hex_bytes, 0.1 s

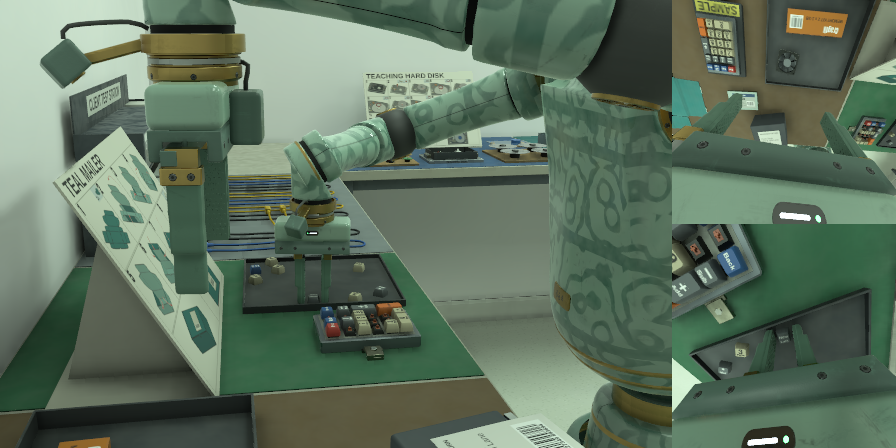R -36 390 985, -1 100 0, -100 -1 2, 25. L -96 152 478, 0 100 0, -3 0 100, 110. Base. Camera 408, 0 27 96, 100 0 0

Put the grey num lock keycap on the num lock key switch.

7FA7FD7FC800800800E1B800800800800800800000800800800
